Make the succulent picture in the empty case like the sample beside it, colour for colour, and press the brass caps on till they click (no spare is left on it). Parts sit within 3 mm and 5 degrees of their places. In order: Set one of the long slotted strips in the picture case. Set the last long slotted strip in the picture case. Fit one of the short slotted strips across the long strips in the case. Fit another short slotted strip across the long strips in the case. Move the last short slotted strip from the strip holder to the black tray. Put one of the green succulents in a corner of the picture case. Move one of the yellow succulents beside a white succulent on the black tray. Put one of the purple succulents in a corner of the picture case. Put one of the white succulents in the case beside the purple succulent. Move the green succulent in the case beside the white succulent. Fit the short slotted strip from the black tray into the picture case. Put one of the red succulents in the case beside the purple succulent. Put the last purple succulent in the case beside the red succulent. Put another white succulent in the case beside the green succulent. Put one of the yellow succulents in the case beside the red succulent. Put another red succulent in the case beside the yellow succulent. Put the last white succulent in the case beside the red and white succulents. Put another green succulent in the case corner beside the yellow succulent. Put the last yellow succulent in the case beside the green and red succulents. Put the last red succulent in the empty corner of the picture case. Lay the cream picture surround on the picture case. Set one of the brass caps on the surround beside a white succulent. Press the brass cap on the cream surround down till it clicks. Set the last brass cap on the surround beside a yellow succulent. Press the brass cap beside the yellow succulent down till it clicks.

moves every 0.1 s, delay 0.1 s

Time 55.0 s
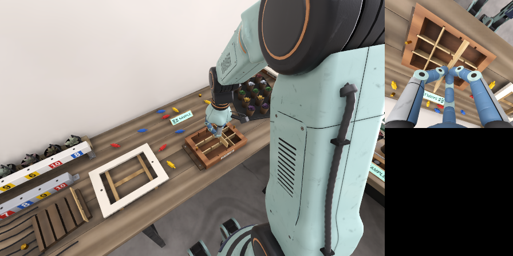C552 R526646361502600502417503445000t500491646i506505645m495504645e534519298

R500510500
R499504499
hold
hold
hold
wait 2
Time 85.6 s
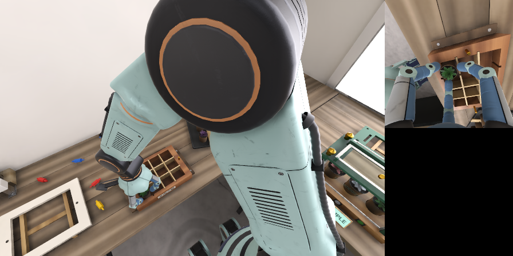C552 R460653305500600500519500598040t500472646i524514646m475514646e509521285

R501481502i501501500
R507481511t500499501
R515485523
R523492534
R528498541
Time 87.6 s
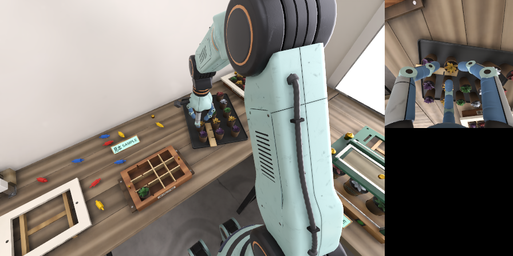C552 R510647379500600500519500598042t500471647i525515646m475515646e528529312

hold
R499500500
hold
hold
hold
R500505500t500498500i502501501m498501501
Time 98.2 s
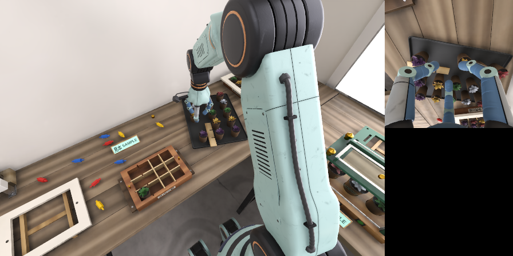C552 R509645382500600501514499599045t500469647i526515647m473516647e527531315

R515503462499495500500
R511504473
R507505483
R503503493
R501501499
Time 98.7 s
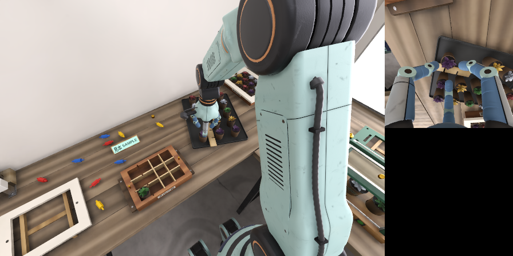C552 R515647366500600500509500600045t500469647i526515647m473515647e530524305

hold
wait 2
R499504499t500499500i501500500m499500500
R498509499
R497515499
R498518499
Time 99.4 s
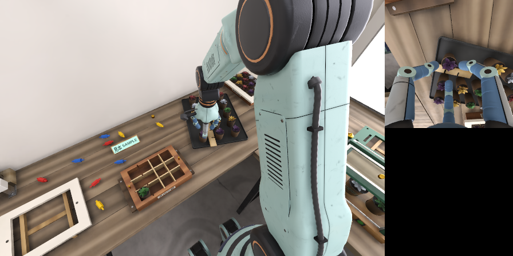C552 R515649366500600500509500600046t500469647i527515647m473515647e530524306

R499516499
R499511499
R500506500
R500502500
R500500500
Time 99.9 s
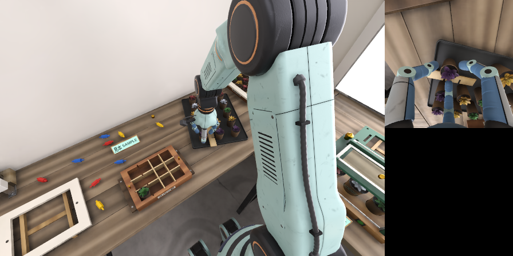C552 R514656366500600499509501600047t500468647i527515647m473516647e528527310

hold
Rt500505500i495498500m505498500
hold
Rt500505500i495498500m505498500
Rt500505500i495497500m504497500
Rt500505500i495497500m504497500
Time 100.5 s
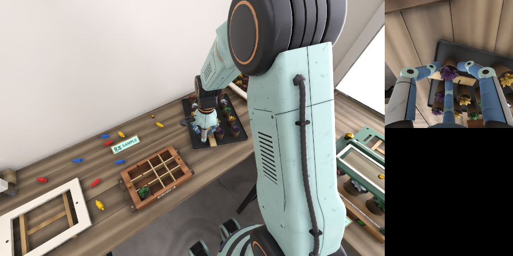C552 R514656366500600500509500600038t500473647i523514647m477514647e528527310

Rt500501500i500499500m504497500
Rt500503499i497497499m503498499
Rt500507497i492495496m507496497
R500499500t500508497i490494496m508496496
R500493500
R500484500
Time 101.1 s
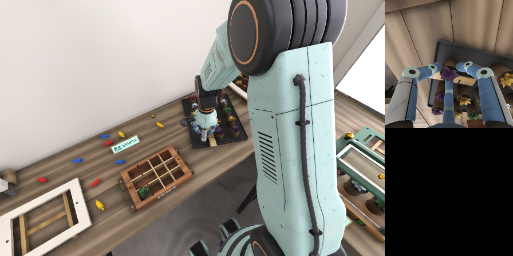C552 R514656366500600500509500600033t500475647i521513647m480512647e528527310

R500472500m507496497
R499462499500499500500
R496462493500497500500
R493469488500494500500
R492480487500488500500t500509496i490493495m508495496
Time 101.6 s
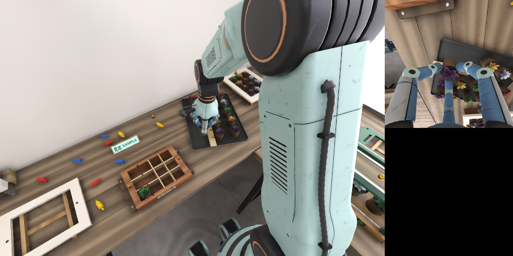C552 R513641365500600500507500600032t500475647i521513647m480512646e531521300

R493492487500484500500i489493495m510494496
R491498485499482500500t500507497i492494496m507496497
R490499483499482500500t500507498
R490500482500482500500
R489500482500482500500
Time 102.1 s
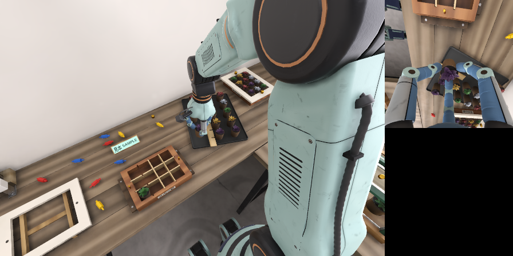C552 R509635357500600500479500598032t500476646i521513647m480512646e531517293

R489500482500482500500
R489500481500481500500
R489500481500481501500
R489500481499482501500
R489500482499483500500
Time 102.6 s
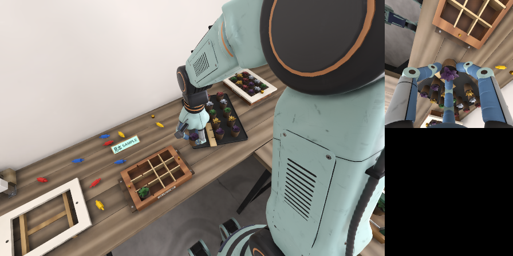C552 R503635347500600500446500584032t500475647i521513647m480512646e531515287

R488500481500482500500
R489500481500481500500
R490500482500481500500
R489500482500482500500
R489500481499482500500
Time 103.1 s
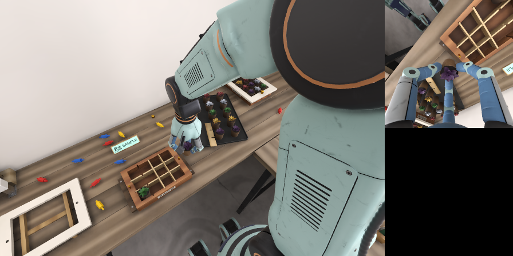C552 R496635337500600500421500561032t500475647i521513647m480512646e532513282

R489500481499482500500
R489500482500482501500
R491501485500482501500
R492503488500483500500
R493513489499488500500
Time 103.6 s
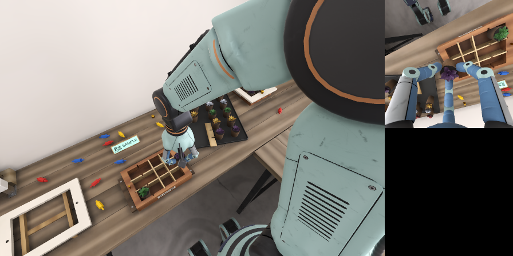C552 R491635327500600500405500531032t500475647i521513647m480512646e532512279

R494522490499494500500
R497523494500498500500
R499517498
R500510500
hold
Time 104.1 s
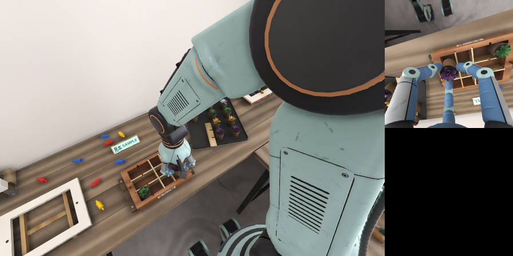C552 R488645323500600500402500520032t500475647i521513647m480512646e528514283

R500500500
hold
hold
hold
R500504501
R500510501
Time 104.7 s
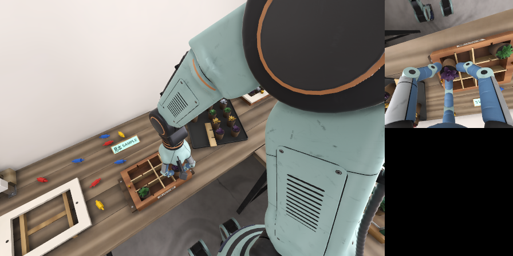C552 R488645323500600500402500520032t500475647i521513647m480512646e527515284

R500516501
R500519501
R500516500
R500511500
R500506499
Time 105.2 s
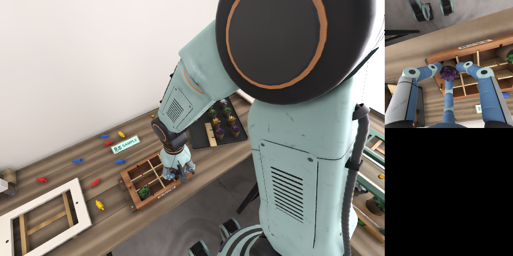C552 R488653323500600500402500520032t500475647i521513647m480512646e523518289

hold
hold
R500501500t500506498i494495498m505497498
Rt500502499i498498499m502499499
Rt500499500i501501500m499501500
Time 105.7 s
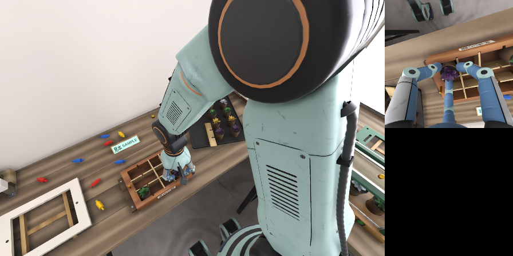C552 R488655323500600500402500520033t500476647i521513647m480512646e521518290

R500500500t500496500i503501500m497501500
Rt500495500i504502500m496502500
R501498500
R501494500i501501500
R500490500
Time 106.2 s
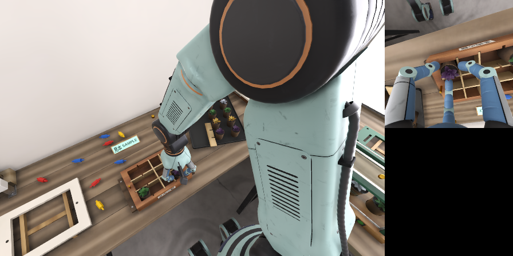C552 R488654323500600500402500520042t500471647i526515647m476514647e522518290

R499485500
R500482502m499500500
R502482511500501500500
R504485522500504500500
R507491537500507500500
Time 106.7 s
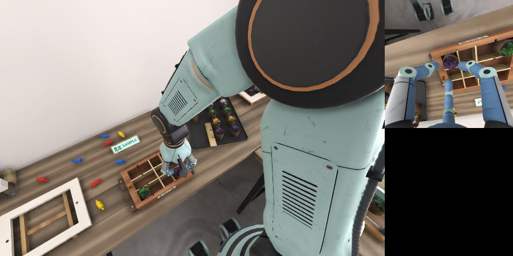C552 R489646326500600500402500521043t500470647i525515647m475514647e526515286

R509498547500510500500
R510501551500511500500
R510501553501511500500
R510501553501510499500
R510501553501510499500
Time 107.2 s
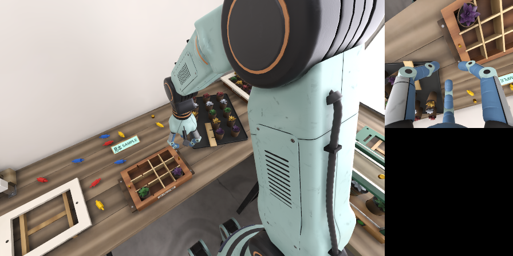C552 R494645352500600500408500539043t500470647i525515647m474514647e525520296

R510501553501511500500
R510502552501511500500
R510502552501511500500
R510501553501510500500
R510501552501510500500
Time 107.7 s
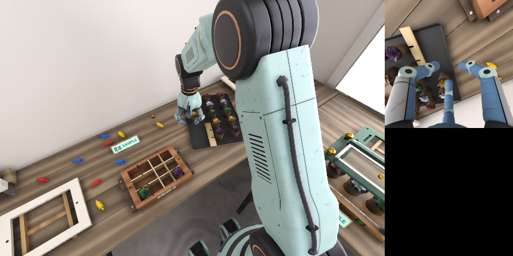C552 R500645381500600500417500556043t500470647i525515647m474514647e524530312

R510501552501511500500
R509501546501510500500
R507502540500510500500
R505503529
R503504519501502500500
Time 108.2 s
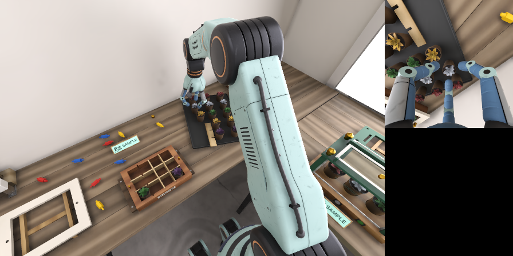C552 R505646405500600499429501571043t500470647i525515647m474514647e525545328

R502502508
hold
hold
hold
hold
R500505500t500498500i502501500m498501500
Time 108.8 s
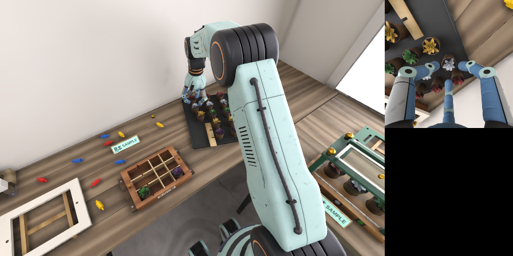C552 R505647408500600500430500571043t500470647i525515647m474514647e525549331

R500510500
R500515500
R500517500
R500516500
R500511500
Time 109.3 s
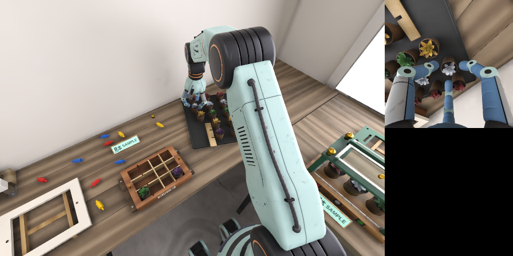C552 R506653408500600500430500571047t500468647i527516647m473515647e525551332

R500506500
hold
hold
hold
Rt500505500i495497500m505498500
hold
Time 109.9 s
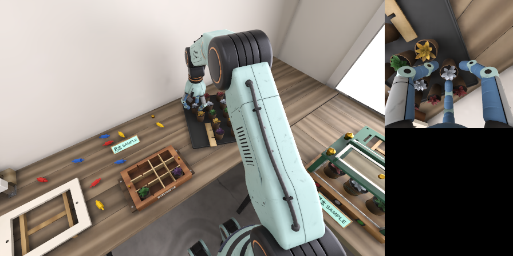C552 R505656408500600500430500571047t500469647i527516647m473515647e524552333

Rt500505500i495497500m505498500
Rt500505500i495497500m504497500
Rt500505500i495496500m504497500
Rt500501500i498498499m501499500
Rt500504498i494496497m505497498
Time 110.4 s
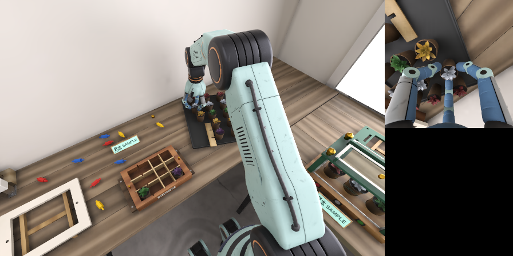C552 R505656408500600500430500571034t500475647i521513648m478513647e524552333

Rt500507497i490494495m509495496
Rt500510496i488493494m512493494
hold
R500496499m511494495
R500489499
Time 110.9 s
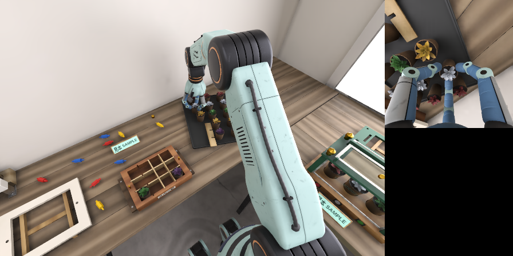C552 R505656408500600500430500571032t500475646i520512646m479512646e524552333

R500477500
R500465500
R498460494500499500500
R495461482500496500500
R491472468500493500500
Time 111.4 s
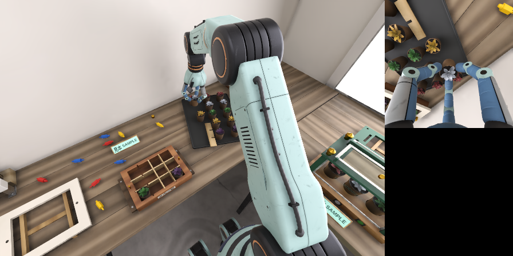C552 R505640406500600500429500570032t500476646i520512646m479512646e525546328

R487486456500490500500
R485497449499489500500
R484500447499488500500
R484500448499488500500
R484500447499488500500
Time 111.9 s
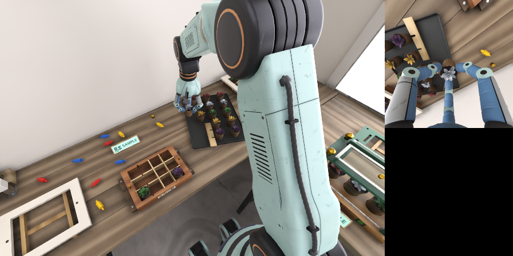C552 R497635382500600501416499555032t500476646i520512646m479512646e525530312

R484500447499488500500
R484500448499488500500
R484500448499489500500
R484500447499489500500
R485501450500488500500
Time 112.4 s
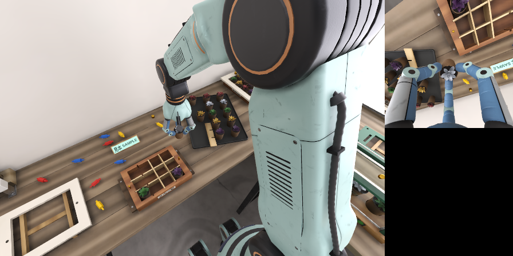C552 R488635353500600500406500535032t500476646i520512646m479512646e525520295

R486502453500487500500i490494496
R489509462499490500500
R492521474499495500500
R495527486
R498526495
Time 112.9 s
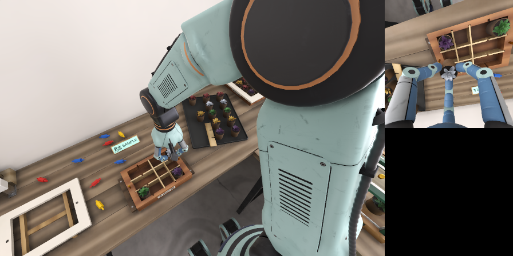C552 R482641333500600501402500520032t500476646i520512647m479512646e525516287

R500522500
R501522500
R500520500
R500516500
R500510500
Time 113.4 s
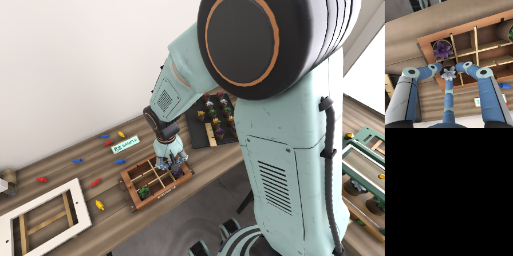C552 R482653332500600500402500520032t500476646i520512647m479512646e519520293

R500504500
R500501500
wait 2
R500501500t500505498i495497498m505497498
Rt500499500i499500500m501500500
R500500500t500498500i502501500m498501500
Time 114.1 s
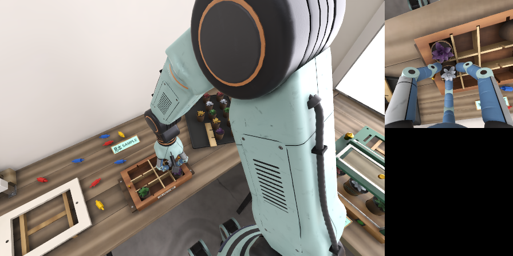C552 R482655332500600500402500520033t500476646i521512647m479513646e518522295

Rt500496500i504502500m497502500
R500499500
R500498500i503502500m498501500
R500494500t500499500i502501500
R500490500m499500500
